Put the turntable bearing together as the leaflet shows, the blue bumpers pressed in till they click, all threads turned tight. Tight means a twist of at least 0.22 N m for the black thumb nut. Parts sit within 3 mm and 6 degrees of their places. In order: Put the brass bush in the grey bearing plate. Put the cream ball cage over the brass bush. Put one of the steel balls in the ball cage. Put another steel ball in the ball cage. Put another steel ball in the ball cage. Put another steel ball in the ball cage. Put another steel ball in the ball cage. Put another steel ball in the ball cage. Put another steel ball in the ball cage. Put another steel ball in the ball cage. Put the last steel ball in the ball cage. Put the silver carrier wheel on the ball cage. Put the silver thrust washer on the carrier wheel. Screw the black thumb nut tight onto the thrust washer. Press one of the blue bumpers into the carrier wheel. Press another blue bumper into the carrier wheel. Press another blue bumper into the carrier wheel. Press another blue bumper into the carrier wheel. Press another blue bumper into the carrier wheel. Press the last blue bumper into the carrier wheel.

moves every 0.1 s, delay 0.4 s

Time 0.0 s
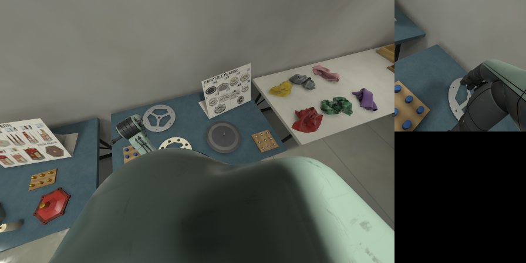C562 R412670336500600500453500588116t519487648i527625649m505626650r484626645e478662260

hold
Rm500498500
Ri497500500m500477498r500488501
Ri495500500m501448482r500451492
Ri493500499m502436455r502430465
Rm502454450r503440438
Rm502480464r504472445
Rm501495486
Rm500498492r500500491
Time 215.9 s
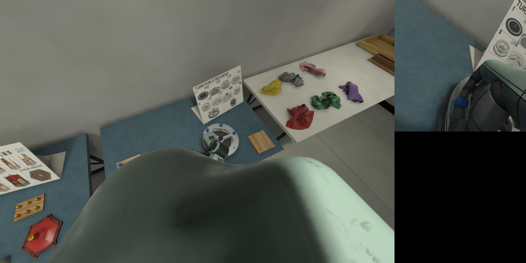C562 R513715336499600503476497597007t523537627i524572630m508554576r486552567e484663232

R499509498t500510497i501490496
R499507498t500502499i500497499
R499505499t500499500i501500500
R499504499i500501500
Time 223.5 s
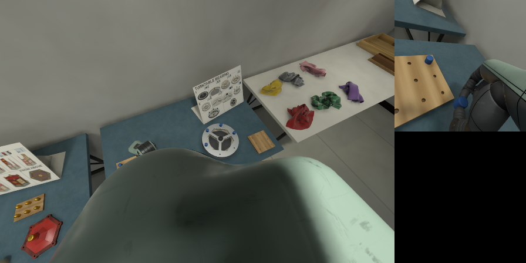C562 R410706315499600499414500551006t522538628i524572630m508554575r487552567e495664241

R551493507500507498500
R551493506500507498500
R551493506500507499500
R551493506500507499500
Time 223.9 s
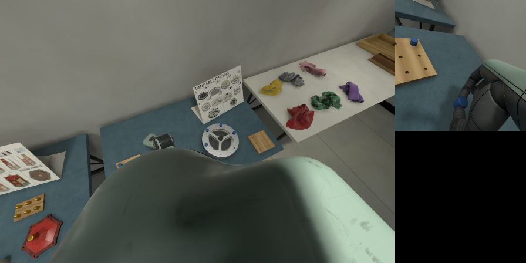C562 R431702324499600500417499556007t522538629i525572631m508554576r487552567e495664236

R551493506499508498500
R552494506499508498500
R552495505500508498500
R552499501500510499500
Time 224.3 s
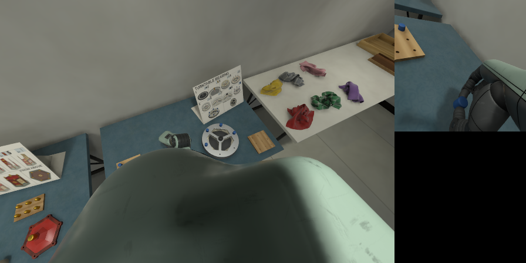C562 R454699327498600500423499564007t522538629i525572631m508554576r487552567e494663229

R551504497499512499500
R551509494499513498500
R550512492499514498500
R550513491499515498500
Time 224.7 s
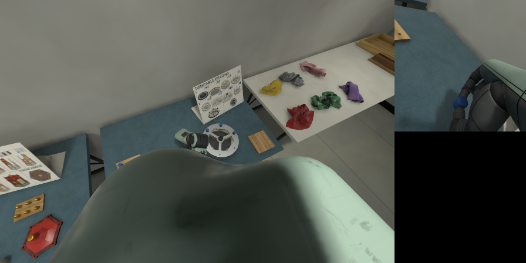C562 R477696329499600500432499573007t522538629i525572631m508554576r487552567e489663228

R550513491499516498500
R550514490499516499500
R550514490499515499500
R548513491499515498500
